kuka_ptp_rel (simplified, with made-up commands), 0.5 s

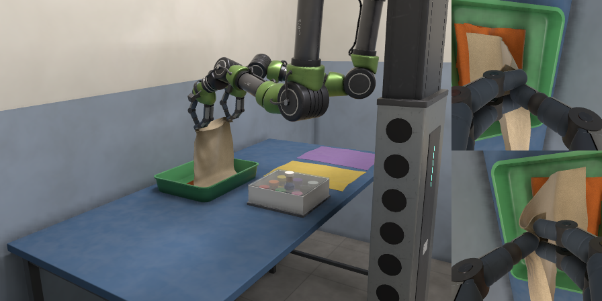R joints -20 -1 107 -22 -48 -155, 574 -96 254, 35 1 -94, -94 0 -35, 0, tips 0 2 142, 12 14 145, -12 15 146. L joints -20 -3 109 -23 -49 -154, 563 100 256, 35 0 -94, 94 0 35, 0, tips 0 -6 140, 12 -8 144, -12 -9 144. Torso joints 795. Base. Camera -420 1232 555, 58 -77 -26, -80 -60 -3

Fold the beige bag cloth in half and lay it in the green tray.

R: PTP_REL {A1 1.79, A2 5.31, A3 -10.83, A4 1.17, A5 3.89, A6 -0.31}
L: PTP_REL {A1 1.91, A2 5.33, A3 -10.70, A4 1.32, A5 3.81, A6 -0.41}
